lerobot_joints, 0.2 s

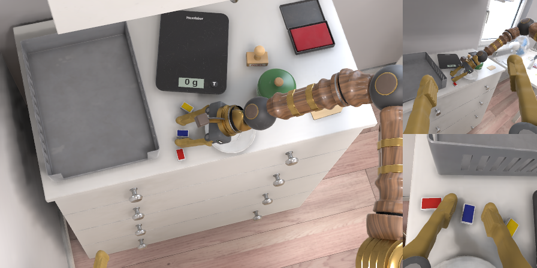R joints 117 62 27 105 -6 2 102, 539 -328 22, 65 40 -65, 53 -85 0, 37. L joints 151 24 17 123 -95 55 -126, 423 28 322, 17 -98 -7, -89 -19 41, 100. Torso joints 485. Camera 278 142 1479, 14 -31 -94, -83 -55 6
{"right_j1.pos": 117.0, "right_j2.pos": 61.6, "right_j3.pos": 27.2, "right_j4.pos": 104.6, "right_j5.pos": -6.3, "right_j6.pos": 2.5, "right_j7.pos": 101.6, "right_grip.pos": 37, "left_j1.pos": 151.0, "left_j2.pos": 23.7, "left_j3.pos": 17.1, "left_j4.pos": 123.2, "left_j5.pos": -94.8, "left_j6.pos": 54.8, "left_j7.pos": -125.6, "left_grip.pos": 100, "t1.pos": 484.7}

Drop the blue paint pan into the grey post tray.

{"right_j1.pos": 115.0, "right_j2.pos": 61.7, "right_j3.pos": 28.8, "right_j4.pos": 104.1, "right_j5.pos": -6.6, "right_j6.pos": 2.7, "right_j7.pos": 101.3, "right_grip.pos": 37, "left_j1.pos": 150.9, "left_j2.pos": 23.7, "left_j3.pos": 17.1, "left_j4.pos": 123.2, "left_j5.pos": -94.8, "left_j6.pos": 54.9, "left_j7.pos": -125.6, "left_grip.pos": 100, "t1.pos": 484.6}
